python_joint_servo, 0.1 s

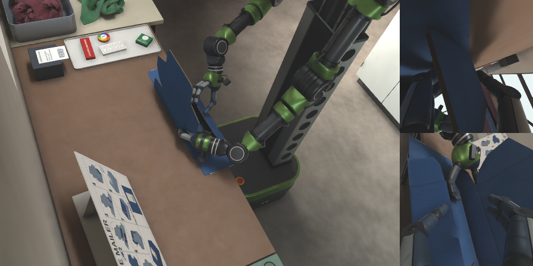R joints -24 -15 93 34 -59 -12, 434 37 91, 68 62 -39, 60 -17 78, 72, tips 0 -43 145, 12 46 147, -12 46 147. L joints 12 7 47 106 -58 102, 513 96 34, 17 -85 -50, 91 -6 41, 32, tips 0 25 146, 12 -24 146, -12 -24 147. Torso joints 772. Base. Camera 967 818 1223, -34 -48 -81, -90 41 14
right.servo_j([-0.412, -0.255, 1.616, 0.597, -1.030, -0.210])
right.gripper.move(0.072)
right.move_thumb(0.000, -0.043, 0.145)
right.move_index(0.012, 0.046, 0.147)
right.move_middle(-0.012, 0.046, 0.147)
left.servo_j([0.205, 0.122, 0.823, 1.849, -1.018, 1.777])
left.gripper.move(0.032)
left.move_thumb(0.000, 0.025, 0.146)
left.move_index(0.012, -0.024, 0.146)
left.move_middle(-0.012, -0.024, 0.147)
torso.move(0.772)
base.move(0.000, 0.000, 0.000)

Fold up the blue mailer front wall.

right.servo_j([-0.413, -0.214, 1.553, 0.581, -1.029, -0.198])
right.gripper.move(0.071)
right.move_thumb(0.000, -0.042, 0.146)
left.servo_j([0.204, 0.139, 0.770, 1.870, -1.028, 1.719])
left.gripper.move(0.035)
left.move_thumb(0.000, 0.020, 0.144)
left.move_index(0.012, -0.038, 0.149)
torso.move(0.771)
